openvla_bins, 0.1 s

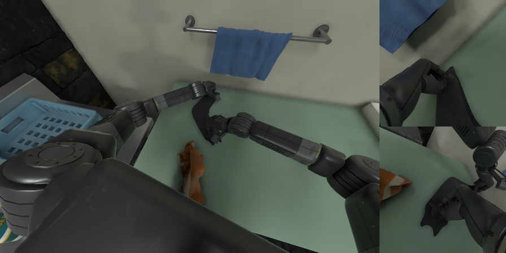R 110 30 647, -1 52 86, -56 -71 42, 0, tips 17 48 121, 21 57 126, 4 52 124, -12 49 122, -27 51 110. L 131 -196 789, 19 29 94, -49 86 -16, 0, tips 17 -49 121, 21 -62 126, 4 -56 124, -13 -53 122, -28 -56 109. Base. Head 26 54. Camera 578, -2 -55 -83

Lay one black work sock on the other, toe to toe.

128 129 128 128 128 128 0 127 120 132 128 133 130 128 130 129 128 131 128 128 130 128 129 129 129 121 125 130 0 128 128 128 128 128 128 128 128 128 128 128 128 128 128 128 128 128 128 128 128
